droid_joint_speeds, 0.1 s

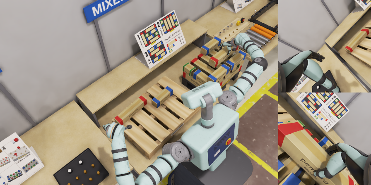R joints 97 115 -107 67 155 -59 -26, 421 -689 330, 0 2 -100, 100 -3 0, 51, tips 13 8 105, 18 72 105, 3 73 105. L joints 136 122 -90 122 130 -100 60, 397 397 496, 0 0 -100, -100 0 0, 81, tips 13 10 103, 18 -89 104, 3 -90 105. Torso joints 180. Base. Camera -233 619 1674, 50 -35 -80, -67 -74 -9

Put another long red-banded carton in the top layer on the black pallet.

[-0.23, -0.12, -0.32, 0.06, 0.40, 0.50, -0.55, 0.55, 0.000, 0.000, 0.000, 0.000, 0.000, 0.000, 0.000, 0.000, 0.000, 0.00, 0.00, 0.00, 0.00, 0.00, 0.00, 0.00, 0.00, 0.000, 0.000, 0.000, 0.000, 0.000, 0.000, 0.000, 0.000, 0.000, 0.000, 0.000, 0.000, 0.00]
